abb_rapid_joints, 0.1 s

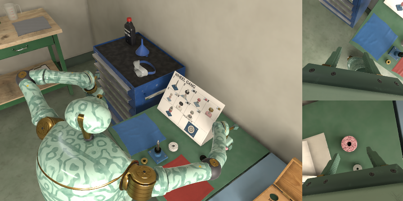R joints 77 41 -78 57 82 -72 -116, 669 -407 895, 40 -15 -91, -38 -92 -1, 76. L joints -40 112 60 134 119 -93 -88, 407 280 1100, 33 -1 -94, 0 -100 1, 60. Torso joints 335. Base. Camera -299 -511 2050, 62 39 -68, 54 -84 0
T_ROB_R: MoveAbsJ [77.4,40.9,-78.1,57.2,81.6,-72.5,-115.9], vmax, fine, tool0;
T_ROB_R: g_MoveTo 76.2;
T_ROB_L: MoveAbsJ [-39.8,112.0,60.0,134.0,119.2,-93.4,-88.4], vmax, fine, tool0;
T_ROB_L: g_MoveTo 60.2;
Set_torso [335.1];
Set_base [0.0,0.0,0.0];

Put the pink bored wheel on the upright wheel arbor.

T_ROB_R: MoveAbsJ [77.4,40.8,-78.1,57.1,81.6,-72.5,-115.9], vmax, fine, tool0;
T_ROB_L: MoveAbsJ [-39.8,112.0,60.0,133.9,119.2,-93.4,-88.5], vmax, fine, tool0;
Set_base [-2.5,-23.5,1.9];
